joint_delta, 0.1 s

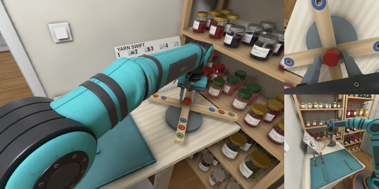R joints -41 15 84 0 80 -20, 632 489 128, 0 0 -100, -88 48 0, 47. Base. Camera 329 -12 596, 14 77 -63, 98 -17 1

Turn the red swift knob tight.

R501501500504500168500
